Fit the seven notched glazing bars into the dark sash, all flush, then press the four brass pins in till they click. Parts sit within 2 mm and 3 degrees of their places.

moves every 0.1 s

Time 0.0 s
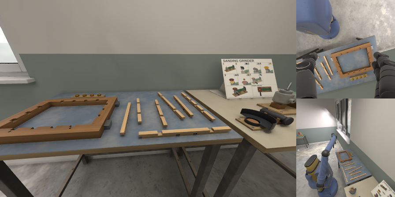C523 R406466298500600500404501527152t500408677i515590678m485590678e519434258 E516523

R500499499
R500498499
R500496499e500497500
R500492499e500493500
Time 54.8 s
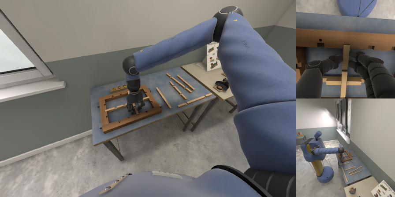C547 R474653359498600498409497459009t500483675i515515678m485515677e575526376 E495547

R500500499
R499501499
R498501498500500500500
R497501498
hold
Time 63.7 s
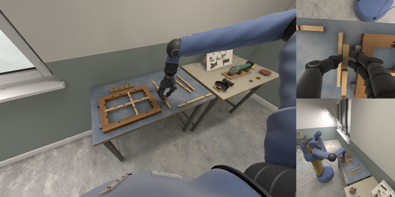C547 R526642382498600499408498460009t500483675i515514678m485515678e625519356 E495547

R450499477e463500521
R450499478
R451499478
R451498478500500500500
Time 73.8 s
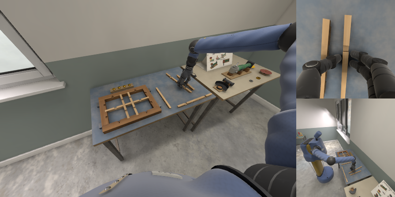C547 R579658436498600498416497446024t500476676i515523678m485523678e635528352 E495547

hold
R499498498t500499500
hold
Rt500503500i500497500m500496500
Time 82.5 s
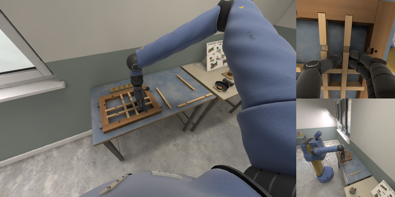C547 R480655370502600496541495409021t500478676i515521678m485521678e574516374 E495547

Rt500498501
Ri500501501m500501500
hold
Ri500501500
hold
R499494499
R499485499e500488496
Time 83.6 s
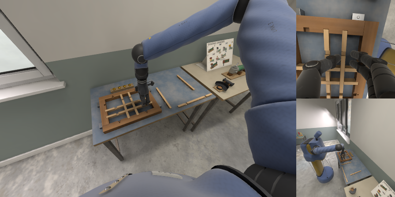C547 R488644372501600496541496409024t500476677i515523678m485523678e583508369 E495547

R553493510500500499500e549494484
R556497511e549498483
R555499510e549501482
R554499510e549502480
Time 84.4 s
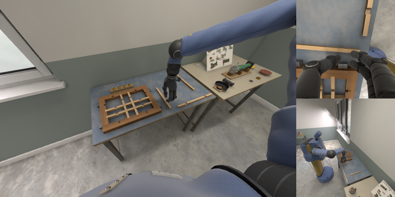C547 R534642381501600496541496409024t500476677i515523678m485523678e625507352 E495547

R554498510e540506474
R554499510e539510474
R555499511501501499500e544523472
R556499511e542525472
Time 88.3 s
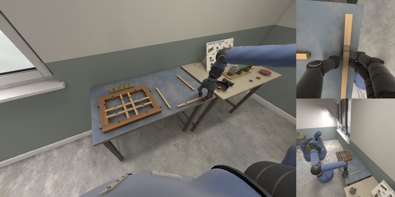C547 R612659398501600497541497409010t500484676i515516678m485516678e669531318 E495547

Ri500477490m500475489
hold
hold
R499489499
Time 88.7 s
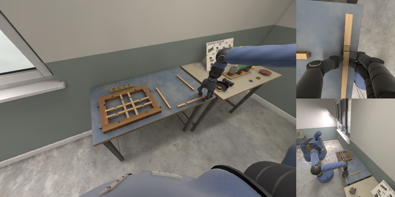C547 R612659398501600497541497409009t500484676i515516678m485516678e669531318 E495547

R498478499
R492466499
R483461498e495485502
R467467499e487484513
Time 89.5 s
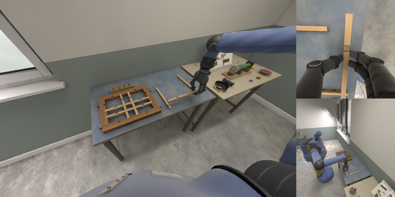C547 R588641398502600497541497409009t500484676i515516678m485516678e659521327 E495547

R442498499e470495532
R442499499e468496532
R442498499e465497532
R443498499e465497530
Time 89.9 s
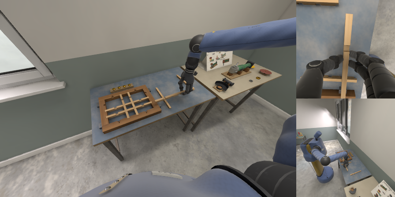C547 R564641398502600497541497409009t500484676i515516678m485516678e645517341 E495547

R442498499500500500500
R442498499
R441498499
R442499499499500501500e459500527
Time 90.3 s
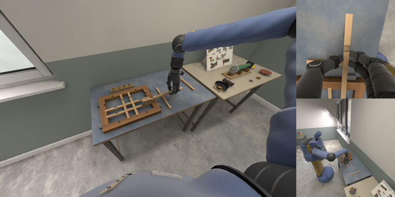C547 R540641397503600497541496409009t500484676i515516678m485516678e627516354 E495547

R442498499e458499525
R442498499e456500524
R442498499e454503523
R442498500e454503521
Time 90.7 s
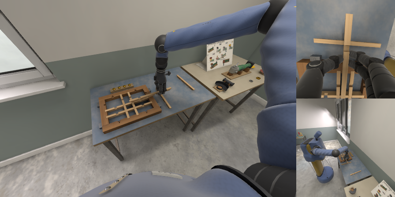C547 R519641397503600496541496409009t500484676i515516678m485516678e607515364 E495547

R443499499e453504519
R443498499e452503517
R442499499
R443500499
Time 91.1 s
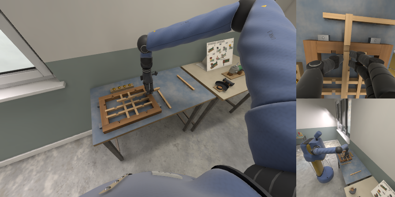C547 R492641397503600496541495409009t500484676i515516678m485516678e586515371 E495547

R444501499
R450505499500500500500
R459508499e461510508
R473509499t500528486i500476489e475508505
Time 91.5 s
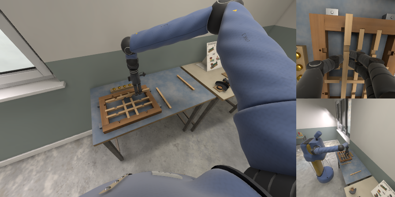C547 R472644397504600496540495409009t500484676i515516678m485516678e567519375 E495547

R484507499e486507503
R493504499
hold
hold
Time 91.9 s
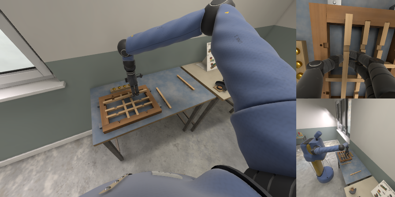C547 R467646397503600496541495409009t500484676i515516678m485516678e563520376 E495547

hold
R499501499
R499504499500499500500
hold
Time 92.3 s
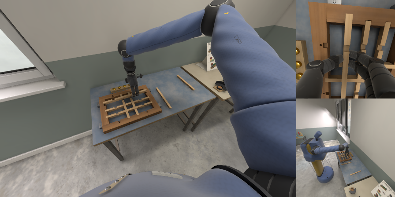C547 R467647397503600496541495409009t500484676i515516678m485516678e563521376 E495547

hold
R499498499
hold
R499499499
R498503499
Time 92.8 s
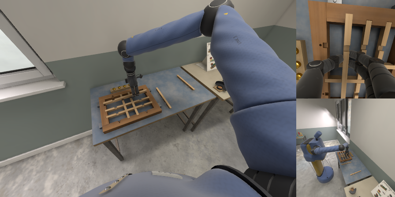C547 R467648397503600496541495409009t500484676i515516678m485516678e563521376 E495547

R498507499
R499507499
R500503499
R501501499
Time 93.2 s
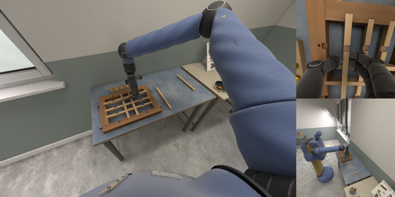C547 R467650397503600496541495409009t500484676i515516678m485516678e562523376 E495547

R501501498
R501503497
R500504497
R499504498
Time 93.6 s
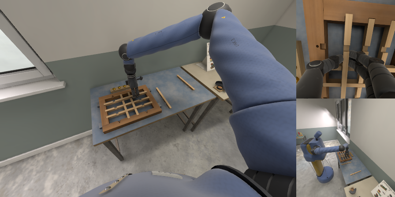C547 R468652397503600496541496409009t500484676i515516678m485516678e563524377 E495547

R499504498
hold
R499500500
R498500501
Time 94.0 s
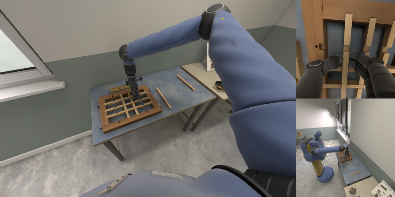C547 R467653397503600496541495409009t500484676i515516678m485516678e563525377 E495547

R498500501
R498499501
R498499502
R499499501
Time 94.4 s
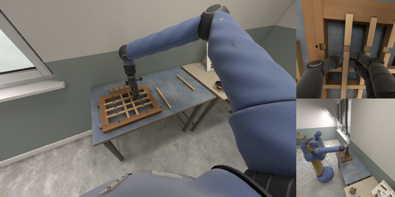C547 R467654397503600496541495409009t500485676i515517678m485516678e562525377 E495547

R499500500
R500500499
R500500498
hold
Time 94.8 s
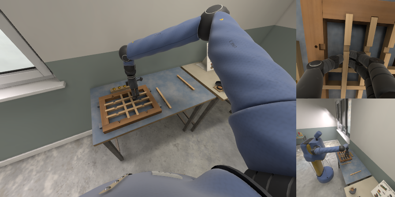C547 R467654397503600496541495409009t500484676i515516678m485516678e562525377 E495547

R500500497
R499500499
R499501500
hold
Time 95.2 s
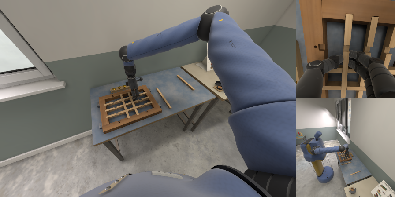C547 R467655397503600496541495409009t500484676i515516678m485516678e562526377 E495547

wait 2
Rt500514494i500487495m500487495
Rt500501500i500499500m500499500
Rt500499500i500501500m500501500
Rt500498500i500503500m500503500
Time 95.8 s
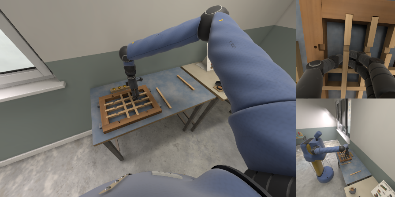C547 R467655397503600496541495409012t500483677i515517678m485517679e562526377 E495547

Rt500497499i500503499m500503499
Rt500495499i500505499m500505499
Rt500495500i500503500m500504500
hold
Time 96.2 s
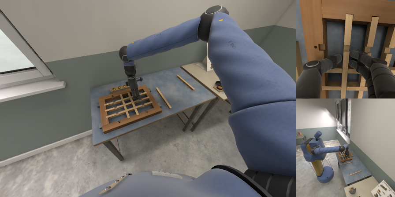C547 R467655397503600496541495409022t500477676i515522678m485522678e562526377 E495547

hold
hold
R499490499
R500480498
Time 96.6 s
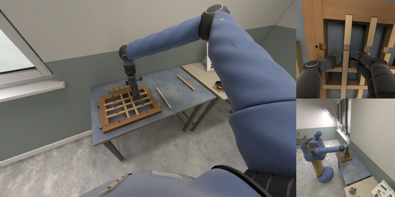C547 R467652397503600496541495409024t500476676i515522678m485523678e562525377 E495547

R508472496500503500500
R517471493500506500500e521484494
R527478491500513500500e531489494
R533487489500519500500e536496494
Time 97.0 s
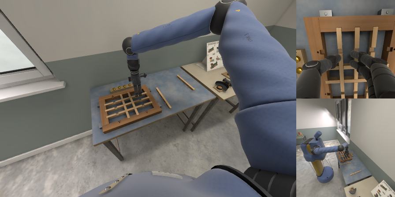C547 R474643395502600497532496405024t500476677i515522678m485523678e572518375 E495547

R537495488499524500500e538491491
R538497488499526500500e537489489
R537497487500527500500e542496489
R538499487500528500500e544507490
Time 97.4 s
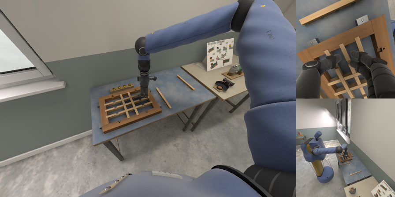C547 R492642390500600497490497401024t500476677i515522678m485523678e588515371 E495547

R539499487500529500500e545510489
R538499488499529500500e544511488
R537499487499530500500e543509486
R538500487500530500500e542509484
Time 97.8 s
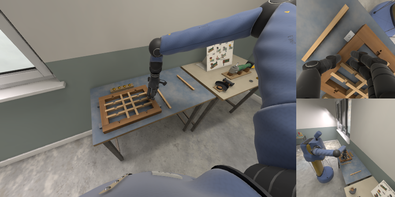C547 R506642385498600497454496411024t500476677i515522678m485523678e607519365 E495547

R538500487500529500500e542508482
R538501487500528500500
R537503488500526500500
R537507488500525500500
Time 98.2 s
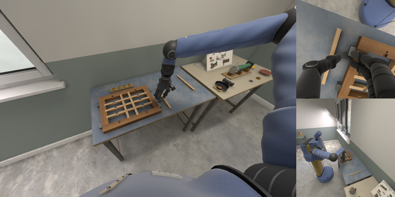C547 R525643380497600499419497441024t500476677i515522678m485523678e625522357 E495547

R534511488499523499500
R529514490499519499500e526513485
R520513493500511500500e519510488
R512509495500504500500
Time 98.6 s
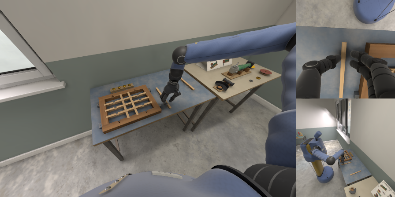C547 R536649377497600499408497461024t500476677i515522678m485523678e636527351 E495547

R505504497
R500501499500500499500
R499499499
hold
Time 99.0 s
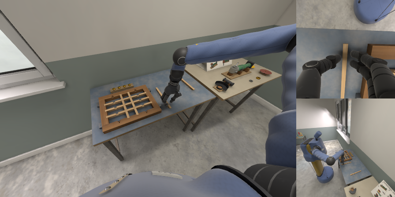C547 R537650377497600499408497461024t500476677i515522678m485523678e637528351 E495547

hold
hold
R499505500
R499512500
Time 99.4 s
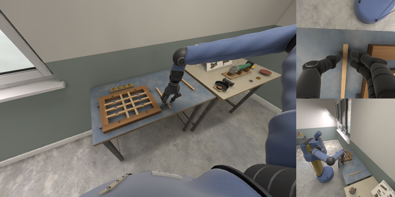C547 R537652377498600499408497461024t500476677i515522678m485523678e637528351 E495547

R500515500
R500513499
R499511498
R499508498
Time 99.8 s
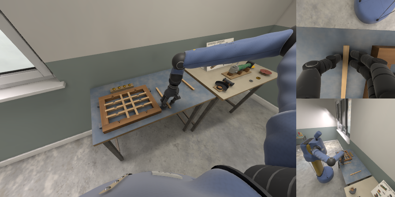C547 R537658377498600498408497461024t500476677i515522678m485523678e636532352 E495547

R499504499
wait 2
R499498499
R499497499
hold
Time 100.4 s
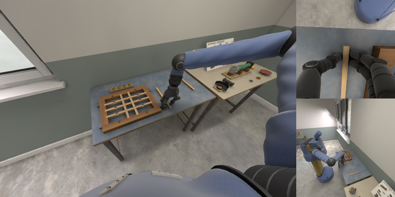C547 R537658377498600499408497461024t500476676i515522678m485523678e636533352 E495547

hold
hold
Rt500505500i500495500m500495500
hold
Rt500505500i500495500m500494500
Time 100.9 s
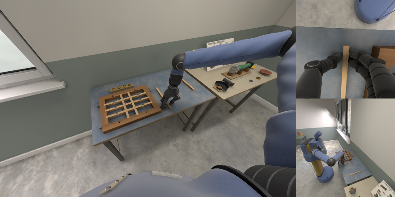C547 R537658377497600499408497461016t500480677i515518678m485519678e636533352 E495547

Rt500505500i500495500m500494500
Rt500505500i500495500m500494500
Rt500505498i500496498m500495498
R499499499t500516492i500488494m500487494
Rt500527486i500480491m500479490
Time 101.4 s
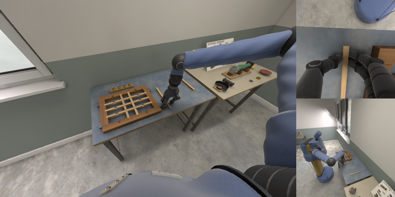C547 R537658377497600499408497461011t500482676i515516678m485516678e636533352 E495547

Rt500529484i500478490m500477489
Ri500477490m500477489
Rt500528485
hold
hold
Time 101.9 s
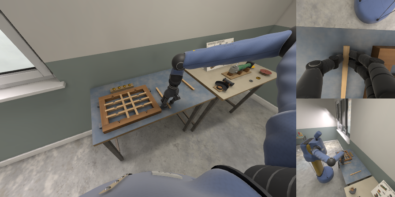C547 R537658377497600499408497461009t500484676i515516677m485516678e636533352 E495547

R499489499
R498479499e502488496
R492468497e499482497
R484463495e494478500
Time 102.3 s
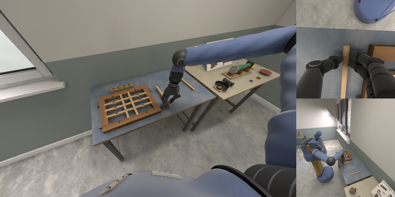C547 R536651376497600499408497461009t500484676i515516677m485516678e636528351 E495547

R468468492e478482511
R454479489e466486520
R446491487499499500500e456495526
R444496487499498500500e450486525
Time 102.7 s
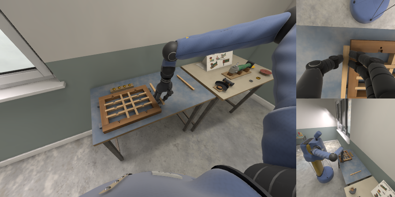C547 R519641373498600499408497461009t500484676i515516677m485516678e622521359 E495547

R446499487e445481522
R446500486500499500500e447486520
R453502487e457499517
R462505490e467506514
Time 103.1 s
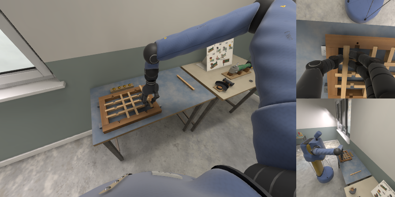C547 R498642367499600498409498460009t500484676i515516677m485516678e599515368 E495547

R474506494e478508510
R484506496e488508506
R492503497e496506503
Re501504501
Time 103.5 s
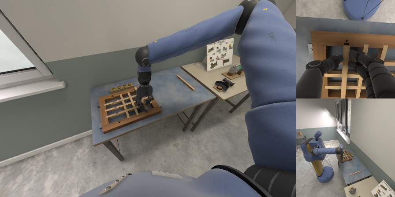C547 R490645365498600498409498460009t500484676i515516677m485516678e591517370 E495547

hold
hold
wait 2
R500503499499499500500
R500507498
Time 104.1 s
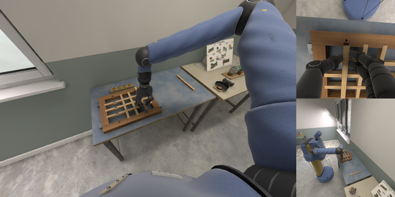C547 R490646365498600497409497459009t500484676i515516677m485516678e591518371 E495547

R500506499499499500500
hold
hold
hold
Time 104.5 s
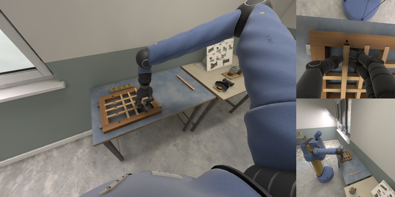C547 R490648365498600496409497458009t500484676i515516677m485516678e591520371 E495547

R499502499
R498506500
R498506500
R499503499
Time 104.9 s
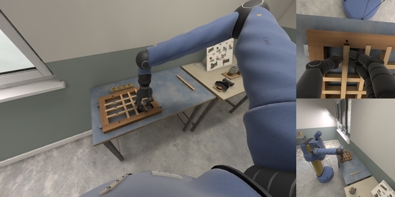C547 R490650365498600496409497458009t500484676i515516677m485516678e591522372 E495547

R499500497
R499500496
R498502498
R497504499
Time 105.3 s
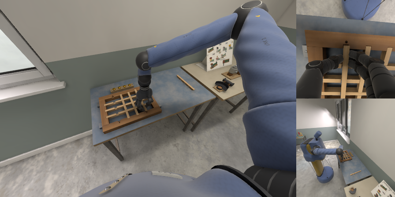C547 R490651365498600496409497458009t500484676i515516677m485516678e591522372 E495547

R498505499
R499504499
R500502500
R500500500t500527486m500476489
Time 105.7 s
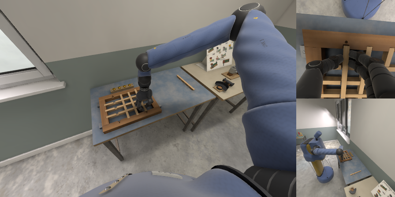C547 R490653365498600496409497458009t500484676i515516677m485516678e590524372 E495547

R501500500
R502500500
R502500500e503500499
R502500501e503499499
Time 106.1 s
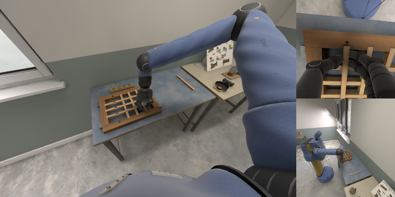C547 R490653365498600496409496458009t500484675i515516678m485516678e591524372 E495547

R501500500
R500500500
R499501499
R498501499
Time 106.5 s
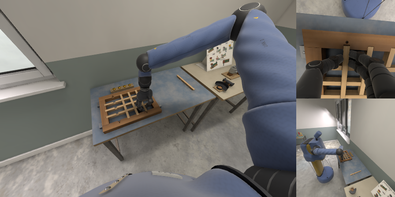C547 R490653365498600496409496458009t500484676i515516678m485516678e591524372 E495547

hold
R498500499
R499500499
R500501499
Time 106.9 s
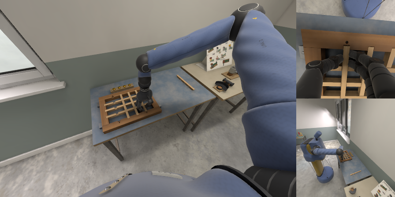C547 R490654365498600496409497458009t500484676i515516678m485515678e590524373 E495547

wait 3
Rt500514494i500488495m500487495
Rt500499500i500499500m500499500
Rt500499500i500501500m500501500
Rt500498500i500503500m500503500
Rt500497500i500503500m500503500
